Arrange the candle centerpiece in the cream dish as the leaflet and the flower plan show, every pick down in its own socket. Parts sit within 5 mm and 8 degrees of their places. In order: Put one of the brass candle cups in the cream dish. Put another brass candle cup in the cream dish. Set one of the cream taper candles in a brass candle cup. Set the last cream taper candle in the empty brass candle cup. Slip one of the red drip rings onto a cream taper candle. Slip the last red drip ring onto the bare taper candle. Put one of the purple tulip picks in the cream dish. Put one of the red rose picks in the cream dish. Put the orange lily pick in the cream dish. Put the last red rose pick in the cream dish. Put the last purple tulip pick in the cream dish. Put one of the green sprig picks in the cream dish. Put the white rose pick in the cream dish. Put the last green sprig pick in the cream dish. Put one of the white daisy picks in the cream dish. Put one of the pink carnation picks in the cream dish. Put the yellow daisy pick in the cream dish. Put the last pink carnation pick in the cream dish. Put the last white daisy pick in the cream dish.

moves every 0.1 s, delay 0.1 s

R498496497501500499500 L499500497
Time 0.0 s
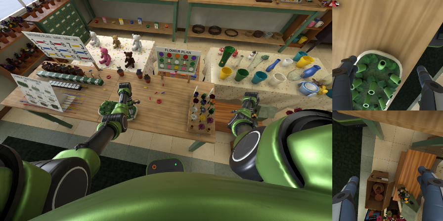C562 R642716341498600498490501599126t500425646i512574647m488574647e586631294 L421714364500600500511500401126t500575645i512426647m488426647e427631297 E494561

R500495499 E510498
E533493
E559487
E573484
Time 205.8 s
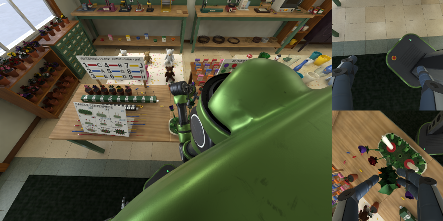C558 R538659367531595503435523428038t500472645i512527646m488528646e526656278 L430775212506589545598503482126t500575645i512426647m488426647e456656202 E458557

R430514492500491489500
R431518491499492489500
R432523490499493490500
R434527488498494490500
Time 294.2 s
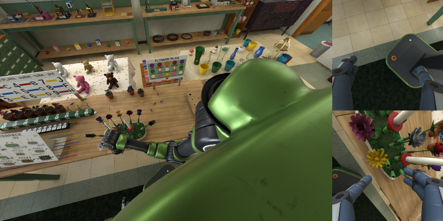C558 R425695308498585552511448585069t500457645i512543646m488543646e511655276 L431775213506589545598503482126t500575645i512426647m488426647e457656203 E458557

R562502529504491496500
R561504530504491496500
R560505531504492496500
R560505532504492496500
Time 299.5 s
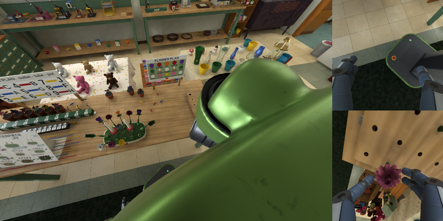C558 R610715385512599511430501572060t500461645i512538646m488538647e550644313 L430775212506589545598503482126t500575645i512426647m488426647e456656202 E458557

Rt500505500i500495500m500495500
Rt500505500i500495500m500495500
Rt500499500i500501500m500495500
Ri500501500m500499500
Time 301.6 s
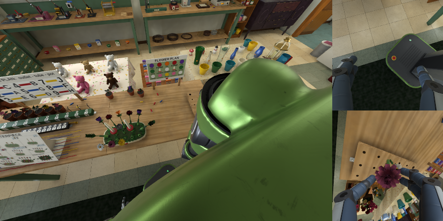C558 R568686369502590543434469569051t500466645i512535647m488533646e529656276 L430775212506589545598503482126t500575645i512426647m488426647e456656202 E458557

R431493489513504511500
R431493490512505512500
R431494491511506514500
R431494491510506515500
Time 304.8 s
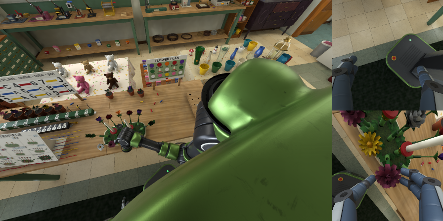C558 R432699310490587547521455587051t500466645i512535647m488533646e524656273 L431775212506589545598503482126t500575645i512426647m488426647e456656203 E458557

R499504500
R498505500498500499500
R498506501498500499500
R497506501498500499500
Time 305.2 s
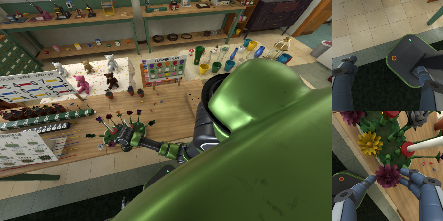C558 R432700310490588546521457588051t500466645i512535647m488533646e523656273 L431775212506589545598503482126t500575645i512426647m488426647e456656203 E458557

R498507502
R498507502
R498507502
R498506501
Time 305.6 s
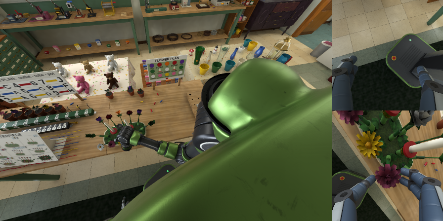C558 R431702311491589545521458588051t500466645i512535647m488533646e522656274 L431775212506589545598503482126t500575645i512426647m488426647e457656203 E458557

R498506501
R498507502
R498507502
R498507502
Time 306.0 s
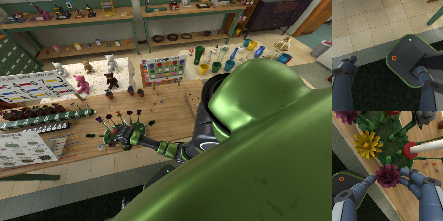C558 R430704312491589545521458588051t500466645i512535647m488533646e521656274 L431775212506589545598503482126t500575645i512426647m488426647e457656203 E458557

R498507502
R498506502
R498506502
R498506501
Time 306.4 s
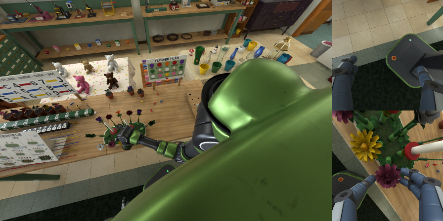C558 R430706314491589545521458588051t500466645i512535647m488533646e521656275 L431775212506589545598503482126t500575645i512426647m488426647e457656203 E458557

R498507501
R498506501
R498504501
hold
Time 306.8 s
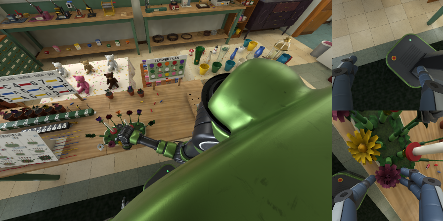C558 R429708315491589545521458588051t500466645i512535647m488533646e520656275 L431775212506589545598503482126t500575645i512426647m488426647e457656203 E458557

hold
R500501498500500499500
hold
hold
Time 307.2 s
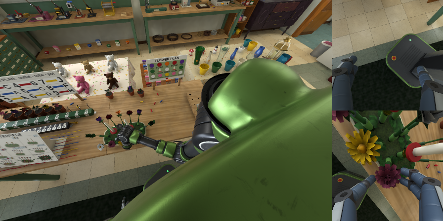C558 R429708315491589545521458588051t500466645i512535647m488533646e520656275 L431775212506589545598503482126t500575645i512426647m488426647e456656203 E458557

Ri500495499m500497500
Rt500503500i500498500m500499500
Rt500499500i500501500m500501500
Rt500498500i500502500m500502500
Rt500497500i500503500m500503500
Rt500496500i500504500m500504500
Rt500494500i500505500m500506500
Ri500503500
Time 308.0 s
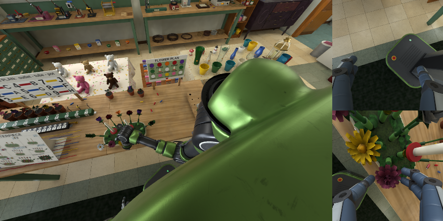C558 R429708315491589544520458588057t500463645i512538647m488536646e519656275 L431775212506589545598503482126t500575645i512426647m488426647e457656203 E458557

hold
hold
hold
R502494494
R505483488
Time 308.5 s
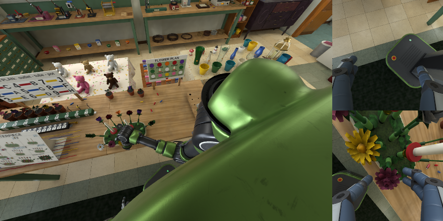C558 R429708315491589544520458588065t500458645i512541647m488540646e519656275 L431775212506589545598503482126t500575645i512426647m488426647e457656203 E458557

R514473485501498499500
R524469488502495498500
R539474499504491497500
R550481511505487496500
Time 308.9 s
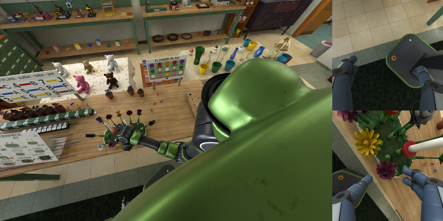C558 R433701311491589545518457588065t500458645i512541647m488540646e523656274 L431775212506589545598503482126t500575645i512426647m488426647e457656203 E458557

R558490522506485494500
R561496528507484494500
R561501532507484494500
R560503534507484494500
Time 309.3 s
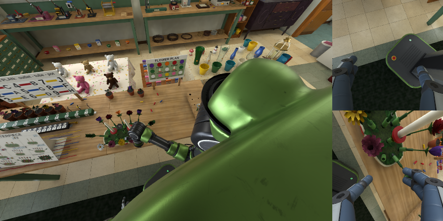C558 R451696318487586549501451587065t500458645i512541647m488540646e536656269 L431775212506589545598503482126t500575645i512426647m488426647e456656203 E458557

R559505536506485493500
R558506537506485493500
R558507538506485492500
R558506538506485492500
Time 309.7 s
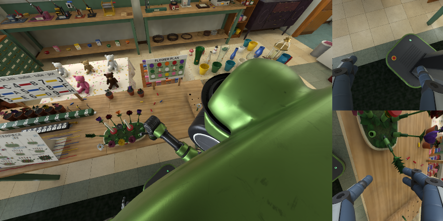C558 R472697331483584551482446582065t500458645i512541647m488540646e544654259 L430775212506589545598503482126t500575645i512426647m488426647e456656203 E458557

R558506538505485491500
R559506538503485490500
R559505538502485489500
R560503538501485489500
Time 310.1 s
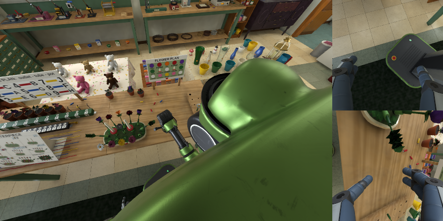C558 R491698344481583552462445574065t500458645i512541647m488540646e540653252 L430775212506589545598503482126t500575645i512426647m488426647e456656203 E458557

R560502537499485488500
R560500537498485488500
R561498537496486488500
R561496537495487488500
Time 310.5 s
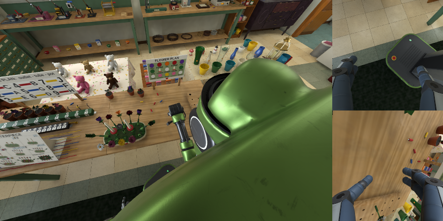C558 R512699357482586548442451566065t500458645i512541647m488540646e532655256 L431775212506589545598503482126t500575645i512426647m488426647e456656203 E458557

R562495536494487488500
R562494536493487488500
R562494536491488489500
R561493537490489489500
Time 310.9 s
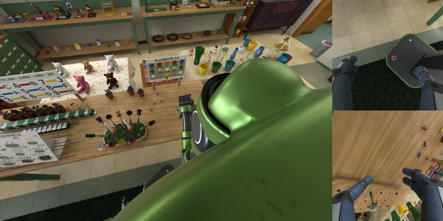C558 R535697371486592537425466557065t500458645i512541647m488540646e528656274 L431775212506589545598503482126t500575645i512426647m488426647e456656203 E458557

R561493538489489489500
R560493538488489489500
R559498538488489488500
R557506537488489488500
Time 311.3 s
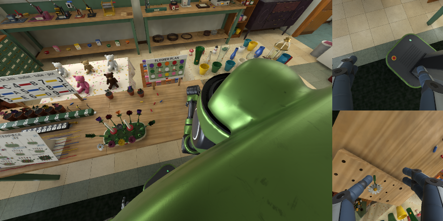C558 R553696382492596525416480551065t500458645i512541647m488540646e530655289 L430775212506589545598503482126t500575645i512426647m488426647e456656202 E458557

R547515531489490489500
R534522522492492491500
R520520512
R510512505
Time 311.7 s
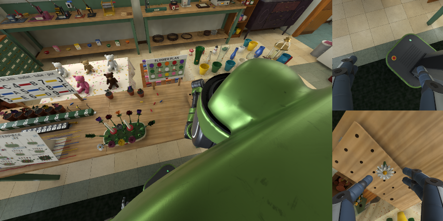C558 R570700392502599511409497542065t500458645i512541647m488540646e535650306 L430775212506589545598503482126t500575645i512426647m488426647e456656202 E458557

R503505501500499498500
R501501499
hold
hold
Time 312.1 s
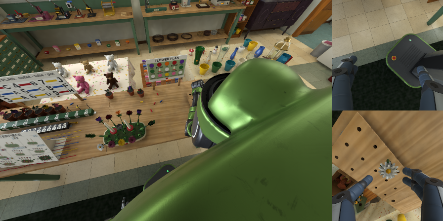C558 R572703394504599510408500540065t500458645i512541647m488540646e535649308 L430775212506589545598503482126t500575645i512426647m488426647e456656202 E458557

hold
hold
R500499498
hold
R500499498
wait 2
R500508498
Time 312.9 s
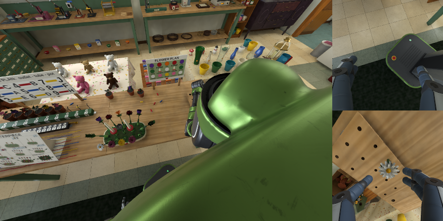C558 R572703394505599510408500540065t500458645i512541647m488540646e535649308 L430775212506589545598503482126t500575645i512426647m488426647e456656202 E458557

R500516499
R499522499
R499521499
R499515498
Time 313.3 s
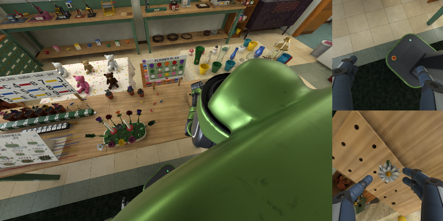C558 R572709395505599510408500540065t500458645i512541647m488540646e535649308 L430775212506589545598503482126t500575645i512426647m488426647e456656202 E458557

hold
hold
hold
hold
Rt500505500i500495500m500495500
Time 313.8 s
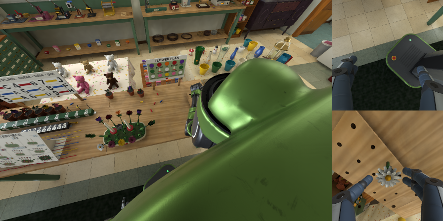C558 R572711395505599510408500540065t500458645i512541647m488540646e535649308 L430775212506589545598503482126t500575645i512426647m488426647e456656202 E458557

hold
Rt500505500i500495500m500495500
Rt500505500i500495500m500495500
Rt500505500i500495500m500495500
Rt500505500i500495500m500495500
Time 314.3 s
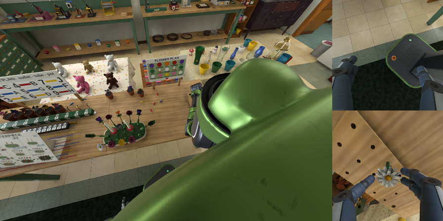C558 R572711395505599510408500540054t500464645i512535647m488535646e535649308 L430775212506589545598503482126t500575645i512426647m488426647e456656202 E458557

Rt500501500i500495500m500499500
Ri500499500
Rt500504499i500497499m500497499
Rt500507499i500497499m500496499
R500494498
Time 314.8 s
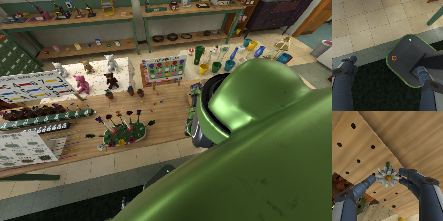C558 R572711395505599510408500540049t500466645i512532647m488533646e535649308 L430775212506589545598503482126t500575645i512426647m488426647e456656202 E458557

R500483498i500496499m500496500
R499471497501501501500
R497464496501501502500
R488463492504502505500
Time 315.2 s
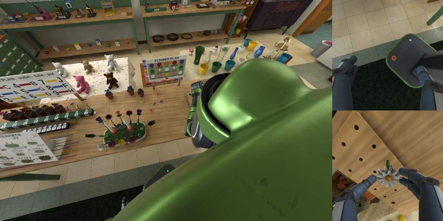C558 R572705394504599510409500540048t500467645i512532646m488533647e535649308 L430775212506589545598503482126t500575645i512426647m488426647e456656202 E458557

R474464485507504509500
R459470478511505513500
R448477472513506514500
R442485469514506515500
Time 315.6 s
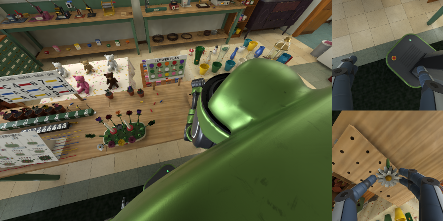C558 R562693390494598520411486544048t500467645i512532646m488533647e534651302 L430775212506589545598503482126t500575645i512426647m488426647e456656202 E458557

R439490468514507515500
R438493467513507515500
R438494467511508515500
R438494467510508516500
